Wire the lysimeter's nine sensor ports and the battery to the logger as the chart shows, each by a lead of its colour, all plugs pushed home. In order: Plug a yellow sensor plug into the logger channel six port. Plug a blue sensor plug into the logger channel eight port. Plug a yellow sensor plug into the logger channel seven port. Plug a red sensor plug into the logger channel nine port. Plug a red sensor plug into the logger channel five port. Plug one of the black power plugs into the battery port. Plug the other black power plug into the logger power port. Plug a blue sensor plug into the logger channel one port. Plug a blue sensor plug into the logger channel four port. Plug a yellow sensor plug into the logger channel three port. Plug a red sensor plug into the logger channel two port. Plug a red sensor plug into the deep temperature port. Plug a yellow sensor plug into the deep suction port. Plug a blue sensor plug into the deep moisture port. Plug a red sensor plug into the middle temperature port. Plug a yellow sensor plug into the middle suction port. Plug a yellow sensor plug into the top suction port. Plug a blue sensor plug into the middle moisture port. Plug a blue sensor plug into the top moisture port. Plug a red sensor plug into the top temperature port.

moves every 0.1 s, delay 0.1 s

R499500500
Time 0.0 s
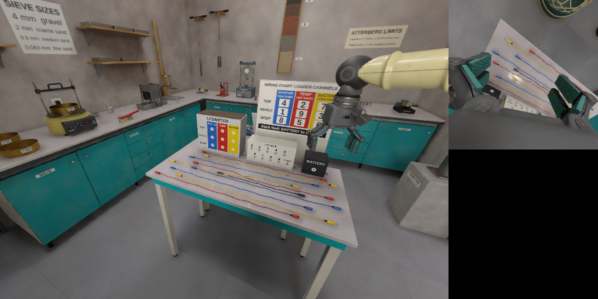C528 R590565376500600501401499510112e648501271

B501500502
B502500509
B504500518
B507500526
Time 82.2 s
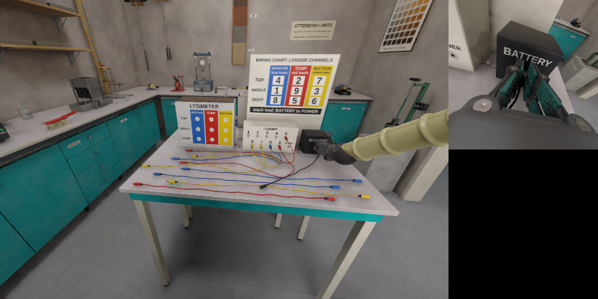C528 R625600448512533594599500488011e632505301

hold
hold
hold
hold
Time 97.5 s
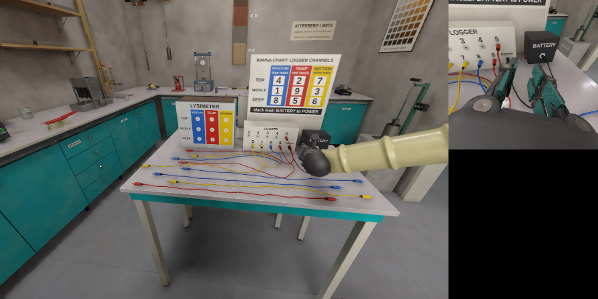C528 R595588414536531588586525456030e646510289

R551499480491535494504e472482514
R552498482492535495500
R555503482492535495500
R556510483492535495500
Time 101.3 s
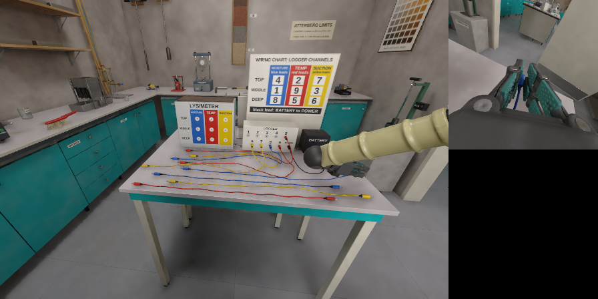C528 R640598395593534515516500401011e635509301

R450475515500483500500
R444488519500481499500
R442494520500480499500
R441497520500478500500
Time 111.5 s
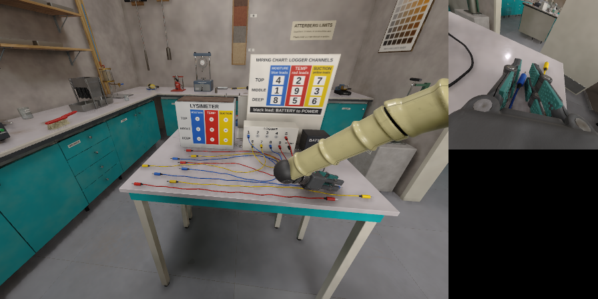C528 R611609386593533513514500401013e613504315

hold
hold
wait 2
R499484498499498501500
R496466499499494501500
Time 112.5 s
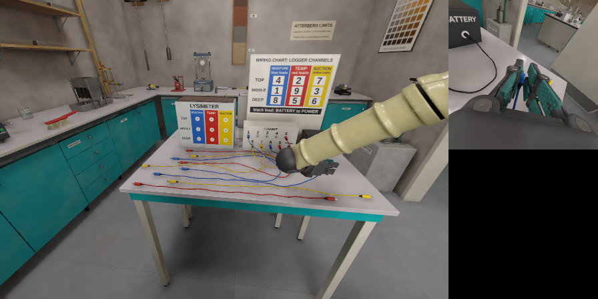C528 R604592393585534540542500409012e615494303

R468485539500464500500
R468486538500464500500
R467486537500464501500
R466488539500464501500e528510485
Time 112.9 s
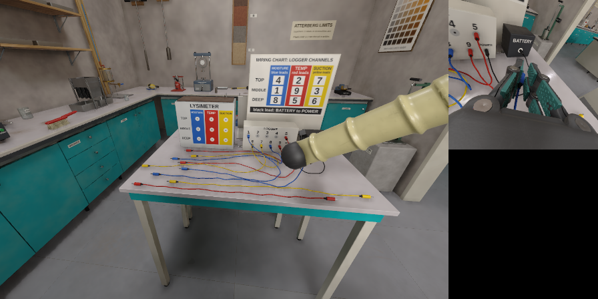C528 R590585410555534576581500442012e620492296

R463494542500464500500e526516495
R462500544501466500500e523523505
R465508541501474501500
R472512534500483501500
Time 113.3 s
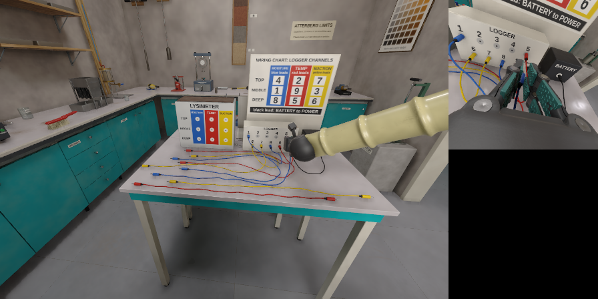C528 R574582428513533593599499486012e629497294

R484511523
R495507514500497500500
R500504506
R501502503
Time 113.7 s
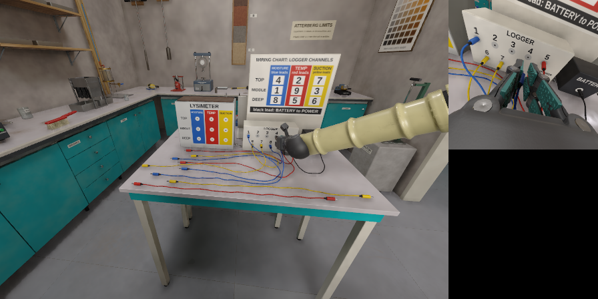C528 R569586437503534594600500497012e629504301

R499501501
hold
hold
R501500500
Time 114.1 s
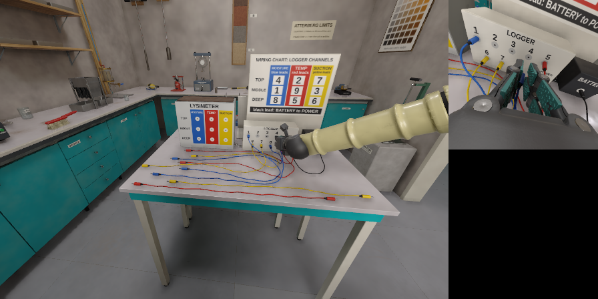C528 R569587437503534594600500497012e629504302

hold
hold
hold
R502499510
R504498521
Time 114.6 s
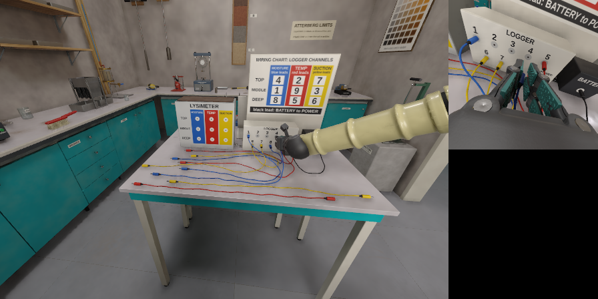C528 R569587437503534594600500497012e630504302

R504499526
R503499524e492504512
R502498518e493503510
R501499513e495503507
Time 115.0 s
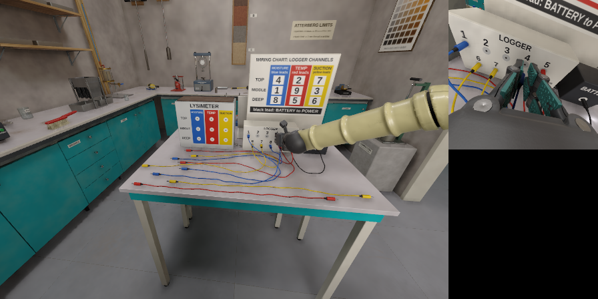C528 R571586447503534594600500497012e626506307

R501499509e497503505
R500499507e497502504
R500499505501500500500e497501503
R500500504501501500500e497501503
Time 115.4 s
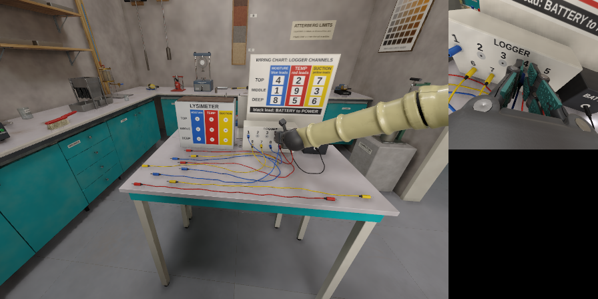C528 R571586452503534594600500497012e625507309

R500500503
hold
hold
R501500506501501500500
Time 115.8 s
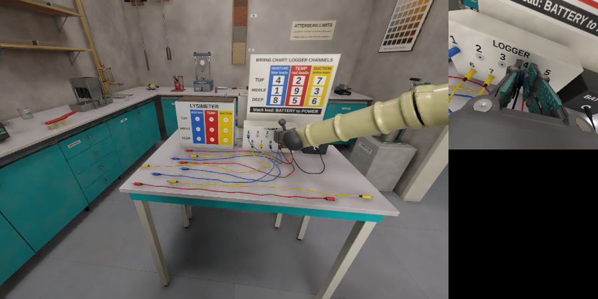C528 R571586453504534594600500496012e624507310

R501500511
R501501513502501500500
R501501514
R501501512503501499500
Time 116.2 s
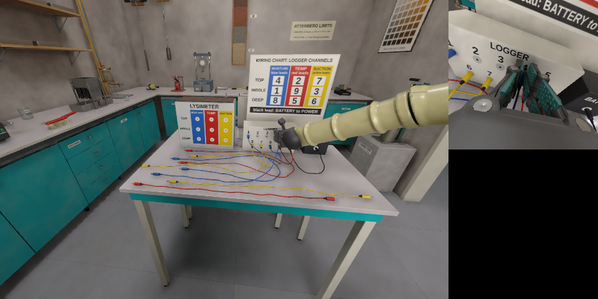C528 R572586456504533594600500495012e623508312

R500500509
R500500505501499500500
R499499501500497501500
R499499500
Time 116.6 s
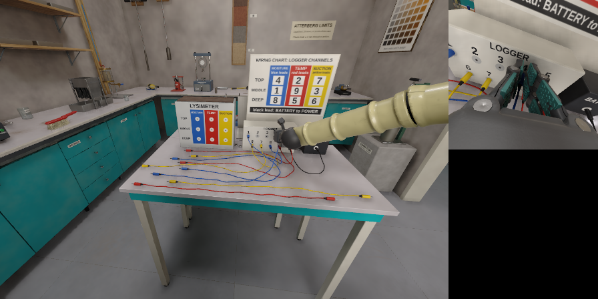C528 R572586456504534594600500495012e622508312

R498500500501498500500
R498499500
R499499500500499500500
hold
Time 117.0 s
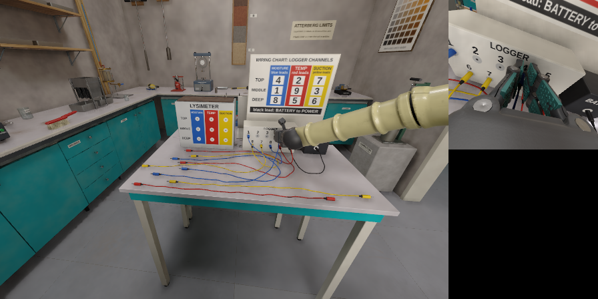C528 R572586455503533594600500497012e623508311

hold
R499499500500499500511
hold
hold
hold
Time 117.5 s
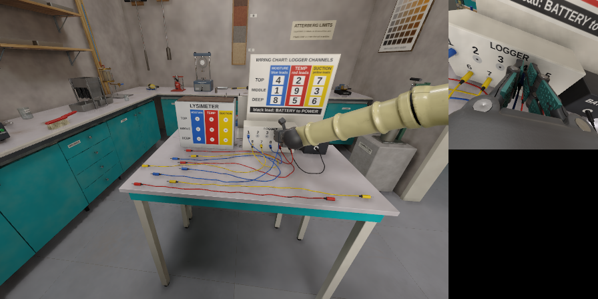C528 R572586455503534594600500497012e623508311

hold
R499500499
R499499498
R499488490500501500500
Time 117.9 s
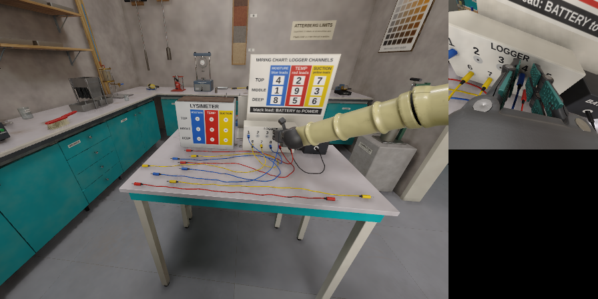C528 R572586455502534594600500497023e624508311

R500476479500504500500
R510477464500510500500e496471475
R522487455500516500505e496472473
R534497452500521500500e497477476
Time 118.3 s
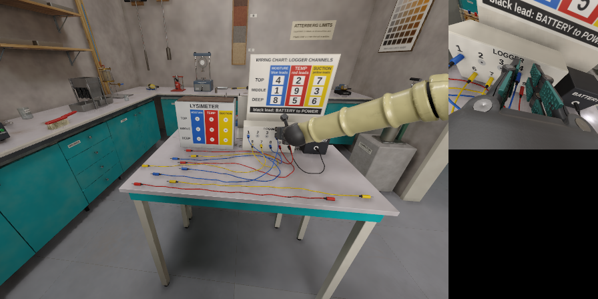C528 R573579446509533594600500491023e623501304

R540503451499525500505
R541504451499527499500
R541504451500529499503
R542504451500530500500
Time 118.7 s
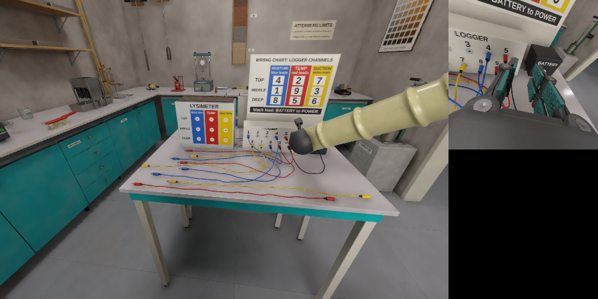C528 R589579425539534586591501459031e623492294

R542504451499531500503e486488495
R541504450499531499500
R540504450499531499503
R540506450499530499500
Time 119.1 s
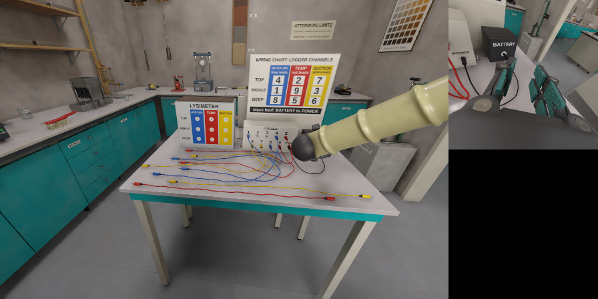C528 R607581404571534562566501425037e620487290

R540510451500528499500
R535519454500526500500
R531528457499523500500
R524532466499517499500
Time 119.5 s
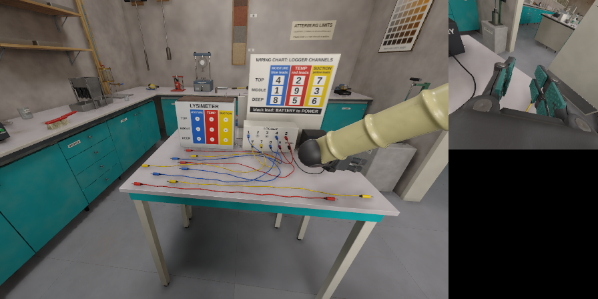C528 R623586383589534530531501405040e621488290

R517531476500512499500
R511523486
R508515495
R504507499
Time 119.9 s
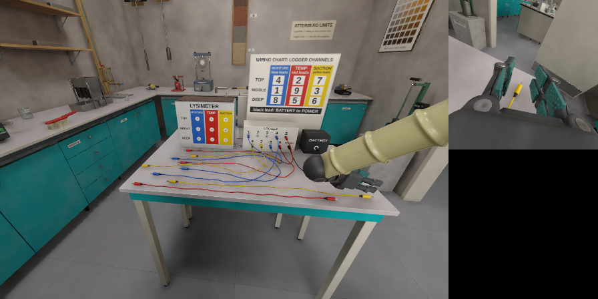C528 R631598372593534513514500401040e624493294

hold
hold
hold
hold
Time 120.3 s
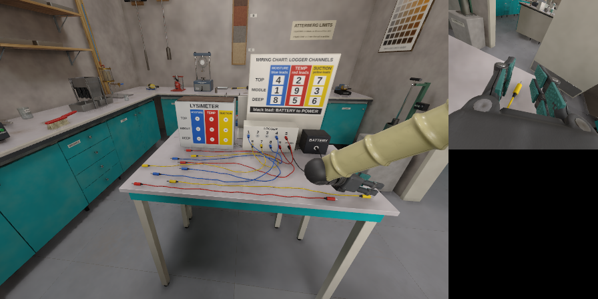C528 R632600372593534513514500401040e625494295

R500510500500501500486
R500520500
R500521501
R500516500
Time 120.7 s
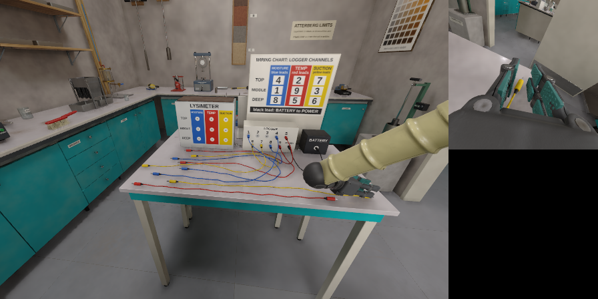C528 R632606372593534512513500401026e625497298

R500510499
R500507500
hold
R500502500499500501474
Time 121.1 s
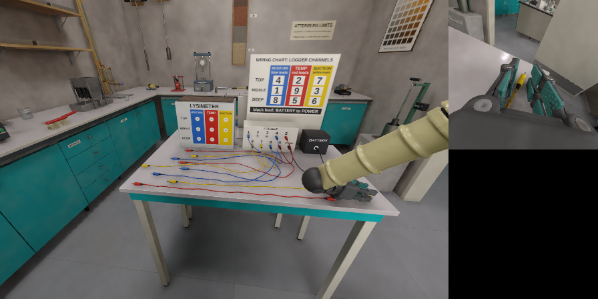C528 R633609373593534512513500401026e625499301

hold
hold
hold
hold
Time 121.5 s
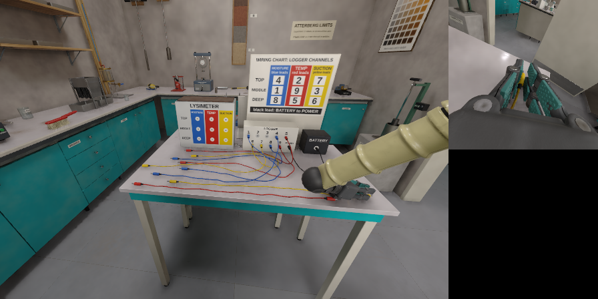C528 R633609373593534512513500401012e625499301

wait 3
R499485497
R497467497499499500500
R488453504500493500500
R476452514500485500500
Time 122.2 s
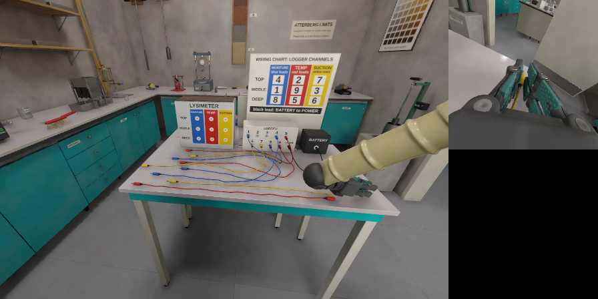C528 R632603372593535513514500401012e625495296

R463465528500479500500
R455480537500476500500
R451490541500473500500
R450492542500471500500e493495501
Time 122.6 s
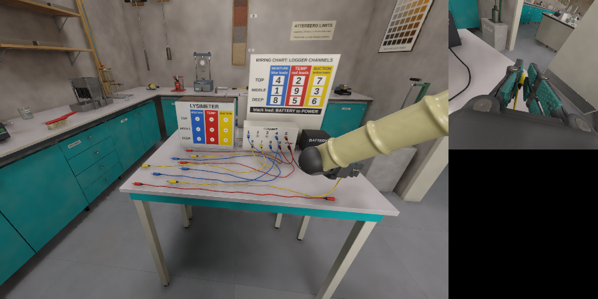C528 R618587383586535538540500409012e621487289

R450492541500469500500e497498500
R448493542500469501500e504501499
R448494541500469501500e508505500
R449494541500469501500e510508502
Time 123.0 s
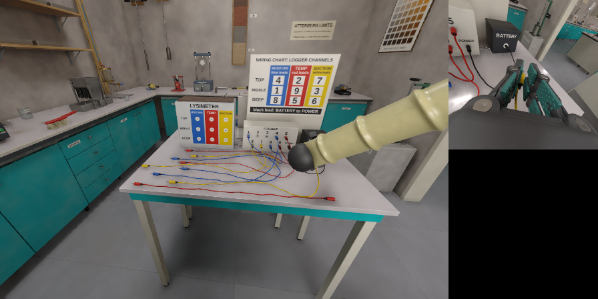C528 R596584401562535570575499434012e619486290

R449494541500469501500e511510505
R449495542500471501500e509513510
R451500543501474501500e505517518
R455506543500478501500
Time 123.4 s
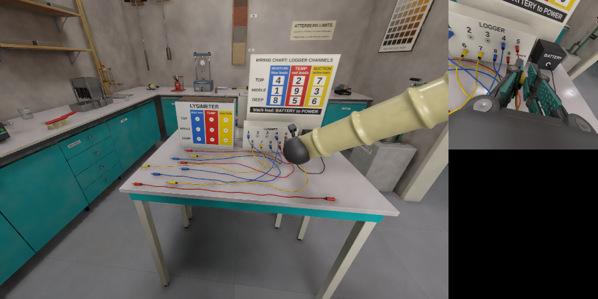C528 R573581419527535590596499471012e620490293

R463510538500485501500
R472512532501492500500
R485511522501496500500
R497509514
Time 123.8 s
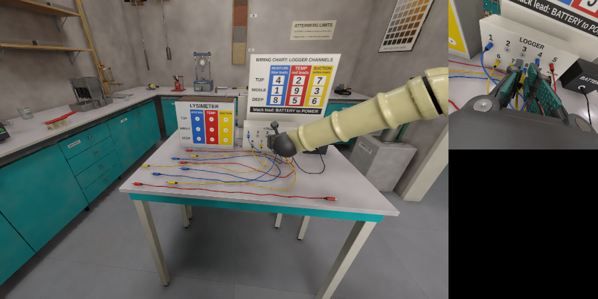C528 R557584435507535594600499493012e617497305

R502505506
R500502503
hold
hold
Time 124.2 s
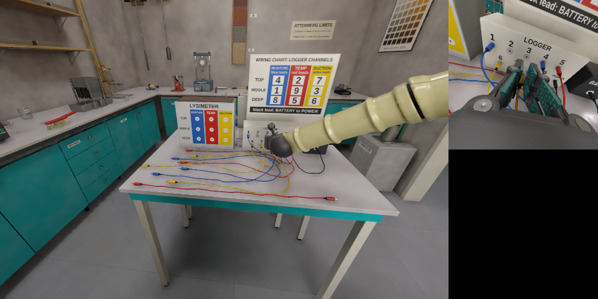C528 R556586439505534594600500495012e617500308

R501500499
hold
R500500500
hold
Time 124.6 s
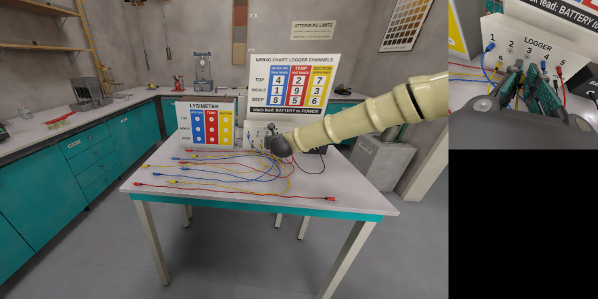C528 R557586439505534594600500494012e617500308

R500500500
hold
hold
R501499511
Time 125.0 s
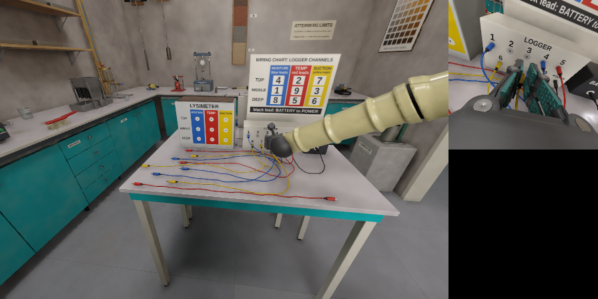C528 R557586439505534594600500494012e617500308

R503499522
R503499526e490504511
R503498524e490504510
R502498518e493504508
